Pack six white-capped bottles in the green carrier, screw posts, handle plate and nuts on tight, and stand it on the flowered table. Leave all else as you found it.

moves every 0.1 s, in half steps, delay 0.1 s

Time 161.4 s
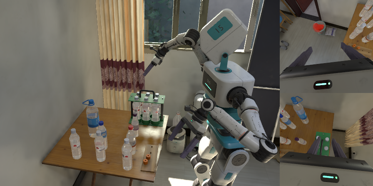C527 R505690704443582512520500598050e577601638 L542702499445582482469500595128e632678468

hold
Re509490512
Re519478525
Re522478529
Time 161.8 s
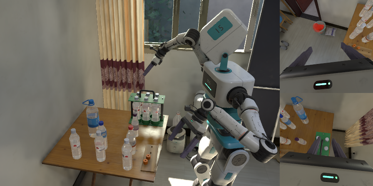C527 R505689704443582512520500598050e577600638 L542702499445582482469500595128e632678468

hold
hold
hold
B500500498
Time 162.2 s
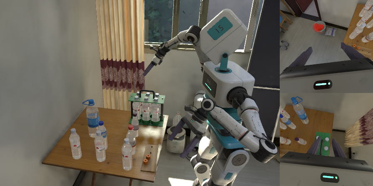C527 R505689704443582512520500598050e580597642 L542702499445582482469500595128e632678468

B500500492
B500500483
B500500472
R502500502 L498500502 B500500462
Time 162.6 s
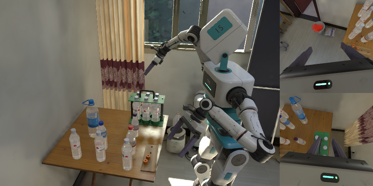C527 R508689707444582513522500598050e581597643 L539702502445582483471500596128e628678468

R502500504 B500500453
B500500445
R500500502500502500500 L500498502 B500500438
B500500432
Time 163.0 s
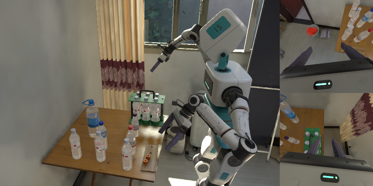C527 R526689727446582522538500593050e589597654 L524702519443582493487500599128e602679473

B500500427
R502500500 B500500424
B500500422
B500500422
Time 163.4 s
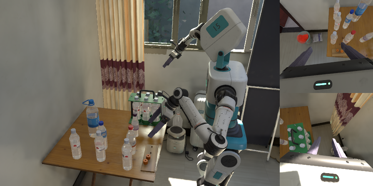C527 R553689747452582532556500583050e598597661 L509702544442582504507500600128e579679481

L498500502 B500500423
B500500425
L500500500 B500500428
B500500434
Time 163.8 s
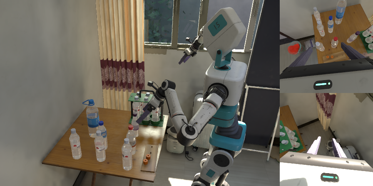C527 R588689763461582543574500568050e613597669 L498702576445582517530500595128e551679498

B500500440
B500500448
R498500500 B500500456
L500500498 B500500465
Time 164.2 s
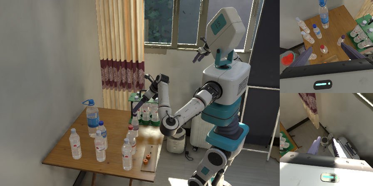C527 R619689769470581549585500553050e625597672 L495702603449582527547500588128e533679516

R498500500 B500500475
B500500486
R496500500 L500498498 B502500497
B510500509
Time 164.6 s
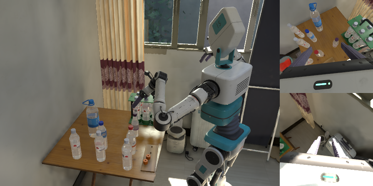C527 R632689770474582552589500545050e630597673 L495702614452582532554500584128e526678525

R498500500 B524501523
R496502502 L496504500 B539501535
R492502502498498500500 B550502545
B556502551
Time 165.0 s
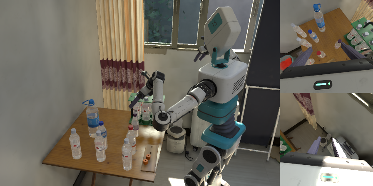C527 R615689776471581550586500551050e619597679 L488701611449581529549500587128e525678523

R498500500 B557503552
L500500498 B554503549
B546502543
B535501533
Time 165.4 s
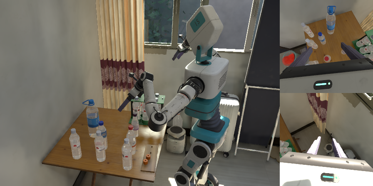C527 R563690786462582543576500565050e582597692 L467702602446582519533500594128e519678522

R506498500 B521500520
L504498500
R508498500 L502498502
hold
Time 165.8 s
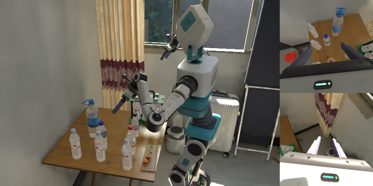C527 R548690788460582541572500569050e575597694 L462702599445582517529500596128e517678522

L500500500
hold
hold
hold
